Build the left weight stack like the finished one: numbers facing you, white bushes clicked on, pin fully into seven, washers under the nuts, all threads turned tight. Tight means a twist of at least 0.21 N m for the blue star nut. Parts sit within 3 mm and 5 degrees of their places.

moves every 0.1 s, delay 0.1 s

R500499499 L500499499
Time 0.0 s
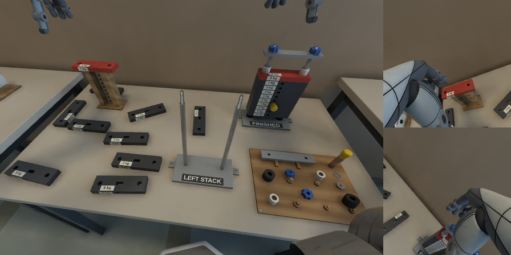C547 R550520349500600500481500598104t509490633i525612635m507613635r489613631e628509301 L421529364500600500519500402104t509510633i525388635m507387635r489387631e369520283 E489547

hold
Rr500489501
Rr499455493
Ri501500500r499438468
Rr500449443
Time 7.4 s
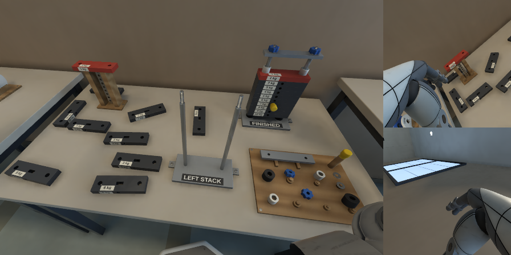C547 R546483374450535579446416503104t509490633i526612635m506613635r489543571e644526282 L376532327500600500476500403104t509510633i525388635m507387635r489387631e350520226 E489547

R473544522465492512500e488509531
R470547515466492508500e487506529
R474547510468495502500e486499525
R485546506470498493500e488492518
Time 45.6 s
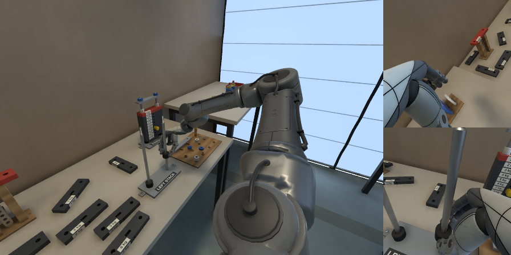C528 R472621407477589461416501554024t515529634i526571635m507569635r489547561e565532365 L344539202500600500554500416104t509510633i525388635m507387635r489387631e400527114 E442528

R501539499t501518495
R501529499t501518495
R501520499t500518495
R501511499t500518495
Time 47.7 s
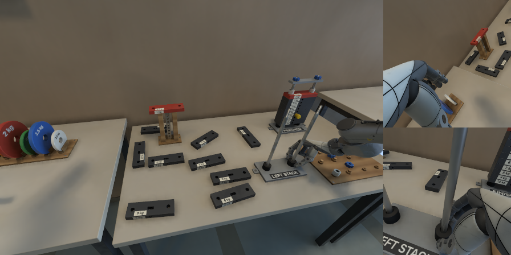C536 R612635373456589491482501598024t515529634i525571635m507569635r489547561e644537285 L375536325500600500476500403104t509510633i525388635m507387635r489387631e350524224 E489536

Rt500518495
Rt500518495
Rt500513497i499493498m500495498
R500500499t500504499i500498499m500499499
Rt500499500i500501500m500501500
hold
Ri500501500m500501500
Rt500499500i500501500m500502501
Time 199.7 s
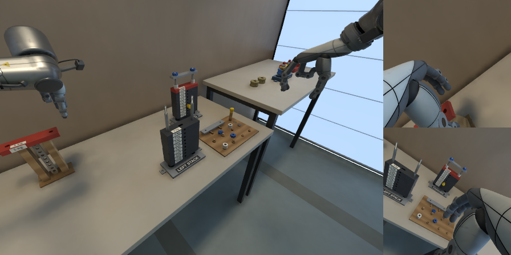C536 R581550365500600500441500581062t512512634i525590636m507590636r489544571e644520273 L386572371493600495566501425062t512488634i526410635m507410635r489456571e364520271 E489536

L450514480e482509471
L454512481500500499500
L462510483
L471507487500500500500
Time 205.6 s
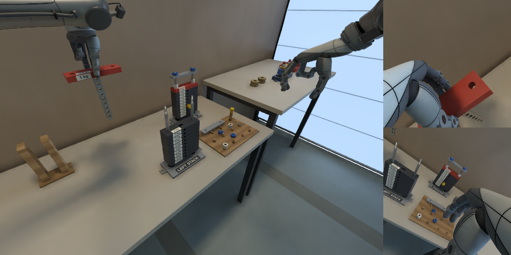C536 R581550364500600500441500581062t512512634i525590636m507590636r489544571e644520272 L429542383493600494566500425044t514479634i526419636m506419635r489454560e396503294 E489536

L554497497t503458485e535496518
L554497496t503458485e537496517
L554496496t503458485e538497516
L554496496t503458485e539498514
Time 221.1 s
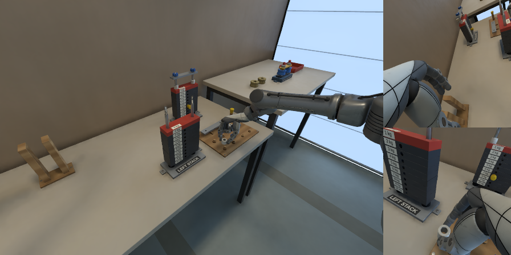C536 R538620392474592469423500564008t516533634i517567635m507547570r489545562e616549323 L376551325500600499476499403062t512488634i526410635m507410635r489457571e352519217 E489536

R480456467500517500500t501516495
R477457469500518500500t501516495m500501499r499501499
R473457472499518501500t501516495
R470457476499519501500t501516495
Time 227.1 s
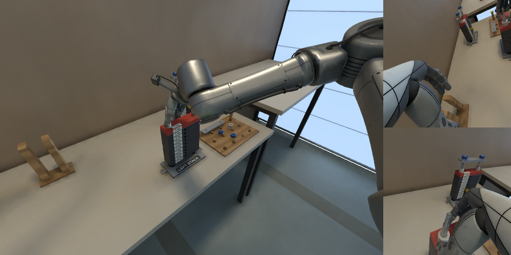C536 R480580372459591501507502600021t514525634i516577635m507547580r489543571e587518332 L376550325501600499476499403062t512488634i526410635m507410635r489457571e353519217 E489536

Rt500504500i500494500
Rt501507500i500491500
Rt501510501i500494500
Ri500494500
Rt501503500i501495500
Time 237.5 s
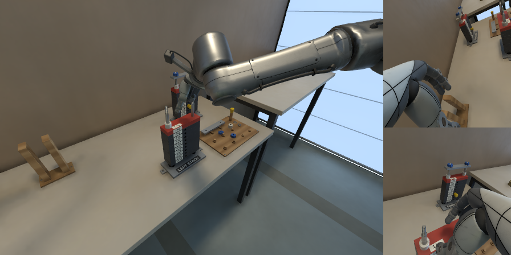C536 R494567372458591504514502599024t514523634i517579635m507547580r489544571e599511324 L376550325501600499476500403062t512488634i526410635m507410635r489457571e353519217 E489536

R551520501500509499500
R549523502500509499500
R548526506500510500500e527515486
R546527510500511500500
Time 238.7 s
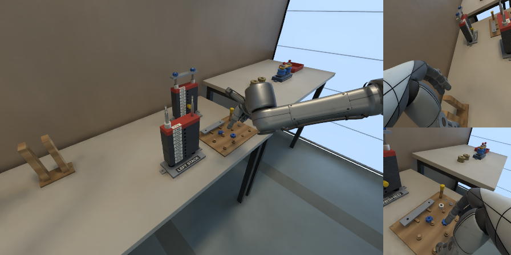C536 R545600395466591521555501584024t514523634i517579635m507547580r489544571e621529315 L376550325500600499476500403062t512488634i526410635m507410635r489457571e352520217 E489536

R519528541501510500500e482518520
R517527542501510499500e479518521
R515526543501509499500e476519522
R515526544501508500500
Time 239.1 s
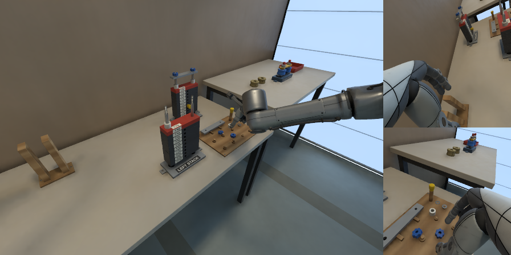C536 R554613414470592526567501574024t514523634i517579635m507547580r489544571e612538324 L376550325500600499476499403062t512488634i526410635m507410635r489457571e352519217 E489536

R513524543501507500500
R511523541501506500500
R508517534502505500500
R505512525502504500500e479515512
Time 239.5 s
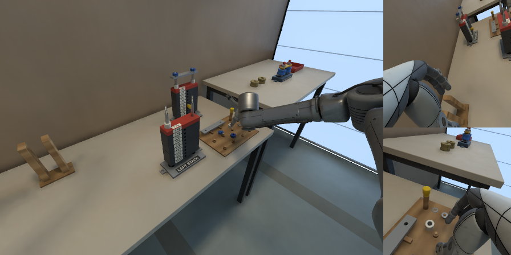C536 R560624432472592528574501568024t514523634i517579635m507547580r489544571e603547331 L376550325500600499476499403062t512488634i526410635m507410635r489457571e352519217 E489536

R502506514
R500502506
hold
hold
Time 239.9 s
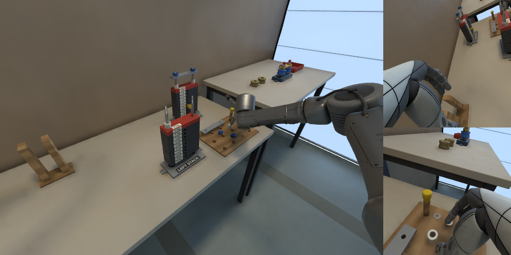C536 R561627438473591530575500566024t514523634i517579635m507547580r489544571e600549333 L376550325500600499476499403062t512488634i526410635m507410635r489457571e353519217 E489536

hold
hold
R497503504500500499500t500501500
R493508508t500504500i499497500
R491515510
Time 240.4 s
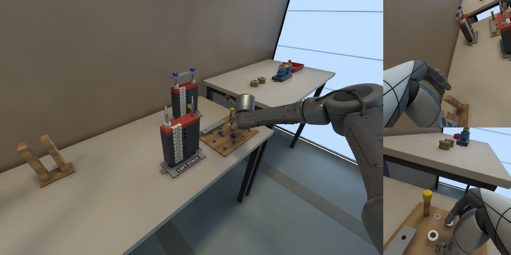C536 R560628439474592530575500566023t514524634i517579635m507547580r489544571e597551335 L376550325500600499476500403062t512488634i526410635m507410635r489457571e352520217 E489536

R493519510i499497500
R496518506t500502500i500498500
R499515501t500507499i501493499m500500498r500500498
R500507499t500499500i500498500m500501500r500499500
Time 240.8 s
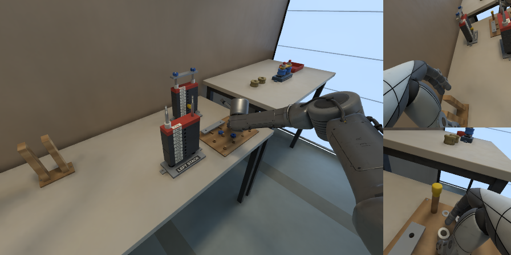C536 R558635442474592530575500566018t515527634i516576635m507547580r489544571e593556336 L376551325500600499476499403062t512488634i526410635m507410635r489457571e353519217 E489536

R501502499t500503499i500496499r500499500
Rt499496501i499502501m500500501r500500501
Ri500501501
Rt500499501
Rt501504500i500496500
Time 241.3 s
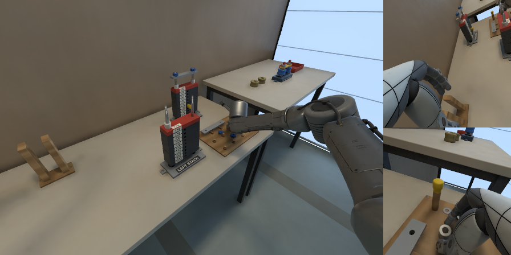C536 R557637443474592531575500566018t515527634i516575636m507547580r489543571e592558337 L376550325501600499476499403062t512488634i526410635m507410635r489457571e353519217 E489536

Rt501506500i500494500
Rt501506500i500494500
Rt501504500i500494500
Rt500501499i500497499
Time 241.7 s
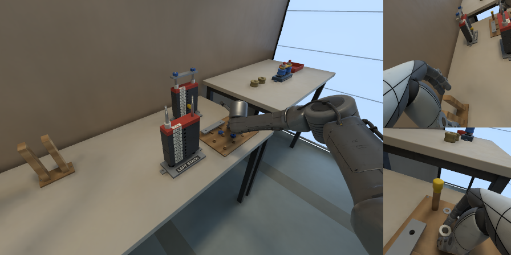C536 R557637443474592531575500566010t516532635i516570636m507547580r489543571e592558337 L376550325501600499476499403062t512488634i526410635m507410635r489457571e353519217 E489536

Rt500507498i501491497m500500499r500500499
Rt501514495i502486495m500500497r500500497
R501498499t502518495i503484495m500500496r500500497
R501492499t502518495r500500497
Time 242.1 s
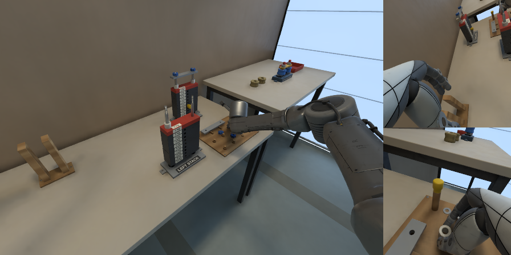C536 R558637443474592531575500566008t516533634i517567635m507547577r489543569e592558337 L376550325501600499476499403062t512488634i526410635m507410635r489457571e353519217 E489536

R499484498t501517495m500500497r500500497e499490501
R494477493500499500500t501516495i502484495m500500497r500500497e502484501
R489473488500497500500t501516495m500500497r500500497e505479498
R483468482500494500500t501516495m500500497r500501497
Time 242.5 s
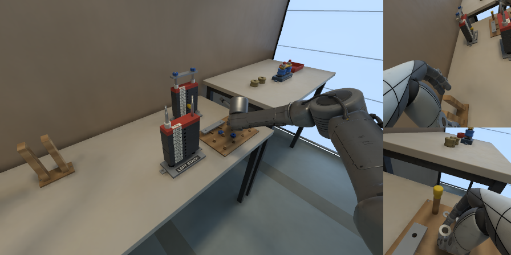C536 R555628440474592530574499567008t516534634i518568635m507547573r489543565e594551336 L376550325501600499476499403062t512488634i526410635m507410635r489457571e353519217 E489536

R478463478500492500500t502516495m500500497r500501497
R476460476500491500500t502516495m500500497r500501497
R475459475499489500500t502516495m500500497r500501498
R474458475499488500500t502516495m500501498r500501499e508473492
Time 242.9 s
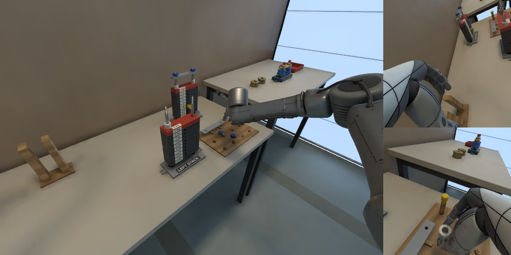C536 R546615432471591528567499574008t516534634i517568635m507547570r489545561e599544333 L376551325501600499476499403062t512488634i526410635m507410635r489457571e352520217 E489536

R474458475499487500500t502516495r500502499e506472492
R475459475499486500500t502516495m500501499e506474491
R475459476499486501500t502516495e506476491
R475459476499486501500t502516495e504477491
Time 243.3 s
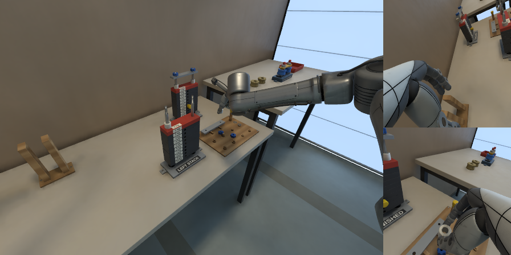C536 R536598422466592521552499586008t516534634i517568635m507548568r489547560e603532329 L376550325501600499476499403062t512488634i526410635m507410635r489457571e353519217 E489536

R475458476499486500500t502516495e502477492
R474459475499486500500t502516495e501478492
R474459475500486500500t502516495e500478492
R474460474500487500500e498479493
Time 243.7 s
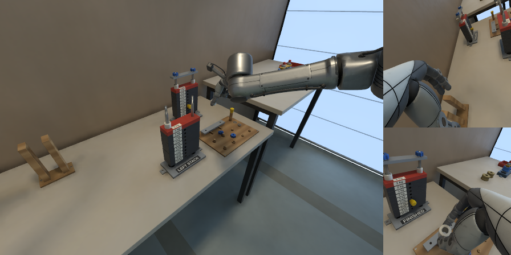C536 R523580410463592513532499595008t516534634i517568635m507548568r489547560e605520324 L376550325501600499476499403062t512488634i526410635m507410635r489457571e353519217 E489536

R474461474499488500500e496480494
R473461474499488501500e494481495
R473464474499489501500e493482495
R473468474500491500500
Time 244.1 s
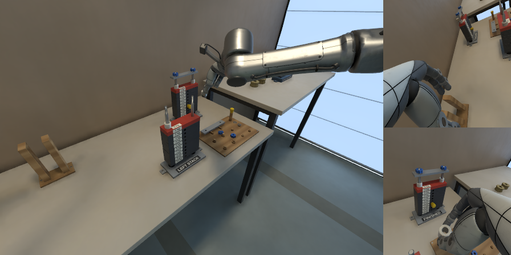C536 R513566401461592507517500599008t516534634i517568635m507548568r489547560e604514322 L376551325501600499476499403062t512488634i526410635m507410635r489457571e353519217 E489536

R475475475500493500500
R481489481500495500500
R489501488499497500500
R496506494499498500500
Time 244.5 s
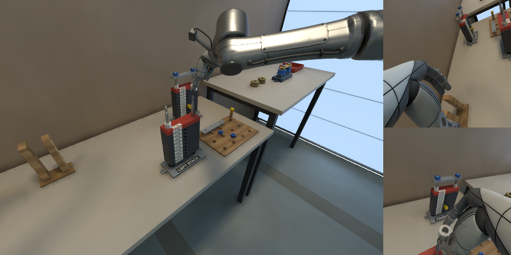C536 R503558392461592504508500600008t516534634i517568635m507548568r489547560e601508321 L376550325501600499476500403062t512488634i526410635m507410635r489457571e353519217 E489536

hold
hold
hold
R501506499
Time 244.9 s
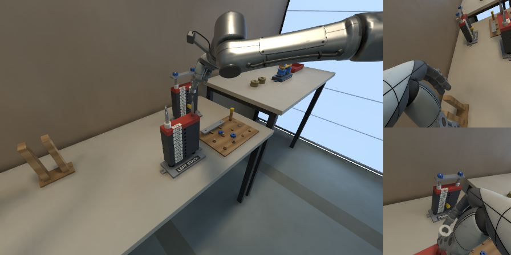C536 R503559391460592502507500600008t516534634i517568635m507548568r489547560e601509322 L376550325501600499476499403062t512488634i526410635m507410635r489457571e353519217 E489536

R502513500499500500500
R502517500
R502517500
R501517499e499507504
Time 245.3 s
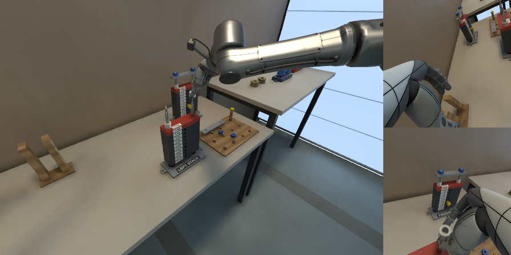C536 R503565391461592501507501600008t516534634i517568635m507548568r489547560e601511323 L376550325501600499476499403062t512488634i526410635m507410635r489457571e353519217 E489536

R501517499e499507504
R501520498e500510505
R502524499e500513506
R501527499e499515507
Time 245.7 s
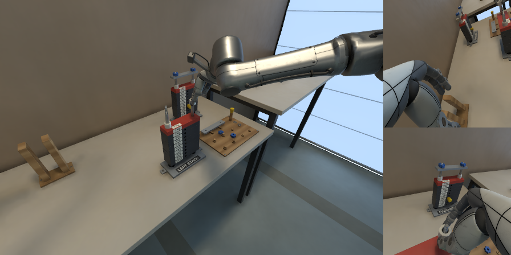C536 R503573391461592502507501600008t516534634i517568635m507548568r489547560e601514324 L376550325501600499476500403062t512488634i526410635m507410635r489457571e353519217 E489536

R501527499e500516507
R501522499e498514507
R501516499
R501508499
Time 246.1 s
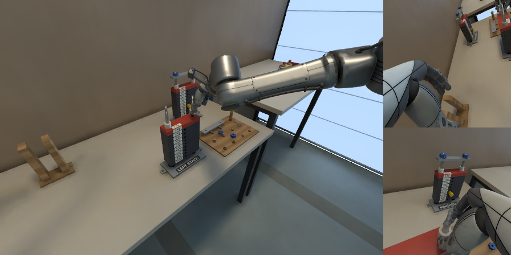C536 R503584391461592502507501600008t516534634i517568635m507548568r489547560e601521327 L376550325501600499476500403062t512488634i526410635m507410635r489457571e353519217 E489536

hold
hold
Rt501508498i500491498
Rt500499500i500499500
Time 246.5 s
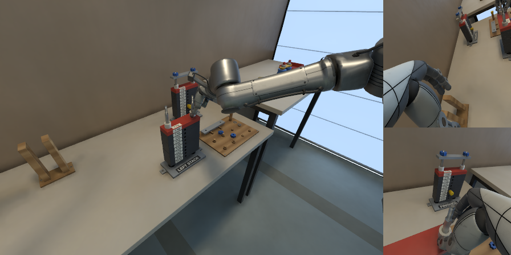C536 R503585391461592502507501600008t516534634i517568636m507548568r489547560e601521327 L376550325501600499476500403062t512488634i526410635m507410635r489457571e353519217 E489536

Ri501500500
Ri501501500
Rt500500499
Rt500499500i500501500
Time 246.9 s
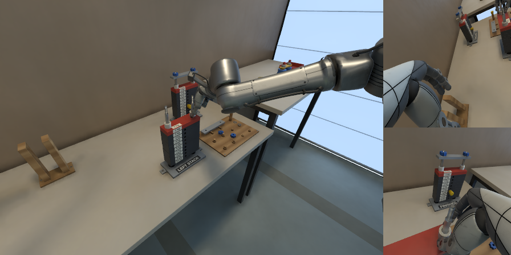C536 R503585391461592502507501600011t515532634i518570636m507548568r489547560e601521327 L376550325501600499476499403062t512488634i526410635m507410635r489457571e353519217 E489536

Rt499495500i499505499m500500501
Rt499493500i499507499m500499506r500498505
Rt499495500m500498508r500497507
Rm500499508r500497507
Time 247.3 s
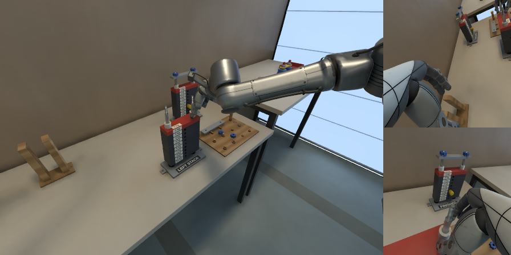C536 R503585391461592501507501600020t514526634i517576635m507547573r489545565e601521327 L376550325501600499476499403062t512488634i526410635m507410635r489457571e353519217 E489536

Rm500500506r500499506
hold
Ri500499500m500500502
Rr500500501
R501497499m500500501
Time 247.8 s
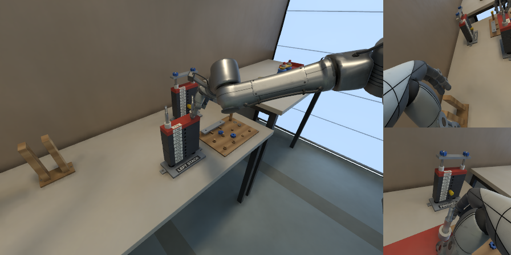C536 R503585391461592501507501600021t514525634i517577635m507547579r489544571e601521327 L376550325501600499476499403062t512488634i526410635m507410635r489457571e353519217 E489536

R502493499
R502489499
R501487499
R501489499
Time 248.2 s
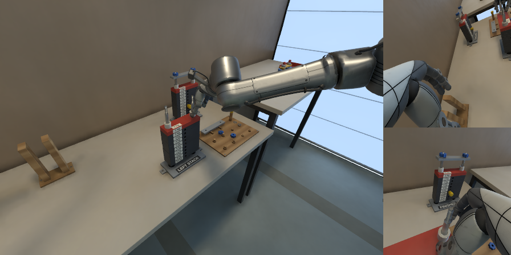C536 R503582391461592501507501600021t514525634i517577635m507547580r489543571e602520326 L376550325501600499476499403062t512488634i526410635m507410635r489457571e353519217 E489536

R501494499
hold
hold
Rt500501500
Rt501504500i500497500
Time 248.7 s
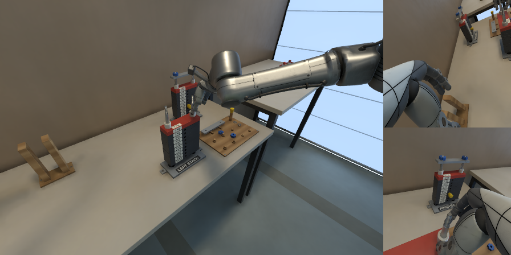C536 R503580391461592501507501600021t514525634i517577635m507547580r489543571e602519326 L376550325501600499476499403062t512488634i526410635m507410635r489457571e353519217 E489536

Rt501507500i499493500
Rt502510500i500490500
Rt500503500i500497500
Rt502520494i503481494m500500498r500500498
